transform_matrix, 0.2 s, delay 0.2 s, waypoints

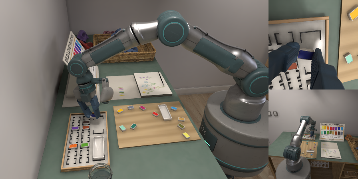R 676 -97 57, -21 9 -97, -90 37 23, 28. Base. Camera 651 634 671, -16 -82 -55, -98 17 4
matrix: -0.378 -0.902 -0.210 0.676 -0.926 0.367 0.089 -0.097 -0.003 0.228 -0.974 0.057; gripper: 0.028
base: 0.000 0.000 0.000

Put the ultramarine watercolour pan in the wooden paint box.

matrix: -0.167 -0.965 -0.204 0.725 -0.986 0.163 0.038 -0.097 -0.003 0.207 -0.978 0.054; gripper: 0.026
base: 0.000 0.000 0.001
